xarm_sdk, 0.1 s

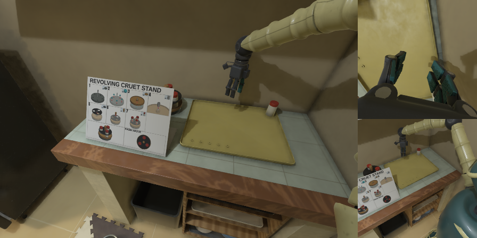R 864 -402 151, 0 1 -100, 61 -79 0, 64. Base. Camera 135 -12 595, 76 -10 -64, -12 -99 0
arm.set_servo_cartesian([863.9, -401.5, 150.7, -179.9, -0.4, 37.8])
arm.set_gripper_position(484)
base.move(0.0, 0.0, 0.0)

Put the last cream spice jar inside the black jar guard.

arm.set_servo_cartesian([853.5, -455.2, 148.1, -179.8, -0.4, 40.8])
base.move(-0.1, 0.0, 0.0)
